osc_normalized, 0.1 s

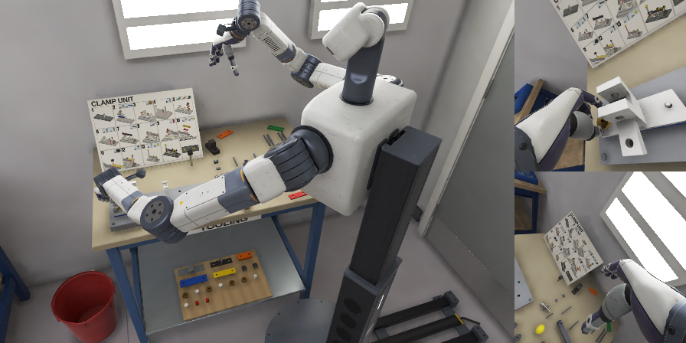R 591 -73 462, 0 0 -100, 100 0 0, 96, tips 15 -12 123, 21 106 124, 4 106 125, -13 107 122, -28 104 102. L 693 379 58, 1 0 -100, -97 25 -1, 4, tips 2 -33 125, 28 -61 125, 7 -43 70, -10 -40 63, -22 -40 56. Base. Camera -319 777 1015, 51 -58 -63, -74 -67 2

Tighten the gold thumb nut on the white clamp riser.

[0.000, 0.000, 0.000, 0.000, 0.000, 0.000, -1.00, 0.000, 0.000, 0.000, 0.000, 0.000, 0.000, 0.000, 0.000, 0.000, 0.000, 0.000, 0.000, 0.000, 0.000, 0.000, 0.000, 0.000, 0.000, 0.000, 0.000, 0.000, 0.90, -0.008, 0.011, -0.002, 0.008, -0.008, 0.000, 0.000, 0.000, 0.000, 0.000, 0.000, 0.000, 0.000, 0.000, 0.000, 0.000, 0.000, 0.000]
